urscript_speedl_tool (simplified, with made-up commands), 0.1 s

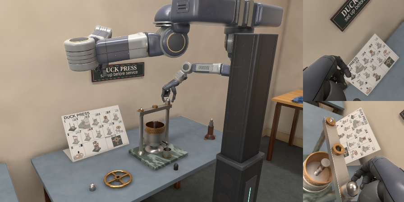R 115 407 1404, 1 100 0, -100 1 2, 22, tips 15 21 124, 16 73 126, 6 43 73, -10 41 64, -22 40 59. L -232 213 1119, 0 100 0, 35 0 -93, 29, tips 16 -17 107, 16 -77 108, 6 -44 74, -9 -40 66, -21 -39 60. Base. Camera 740, 1 28 96, 100 -2 0

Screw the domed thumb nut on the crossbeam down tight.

right: speedl(in_tool([-0.003, 0.001, -0.004, -0.01, -0.04, -1.76]), a=5)
right: rq_move(197)
right: set_thumb([0.000, 0.000, 0.000])
right: set_index([0.000, 0.000, 0.000])
right: set_middle([0.000, 0.000, 0.000])
right: set_ring([0.000, 0.000, 0.000])
right: set_little([0.000, 0.000, 0.000])
left: speedl(in_tool([0.000, 0.000, 0.000, 0.00, 0.00, 0.00]), a=5)
left: rq_move(179)
left: set_thumb([0.000, 0.000, 0.000])
left: set_index([0.000, 0.000, 0.000])
left: set_middle([0.000, 0.000, 0.000])
left: set_ring([0.000, 0.000, 0.000])
left: set_little([0.000, 0.000, 0.000])
set_base([0.000, 0.000, 0.00])
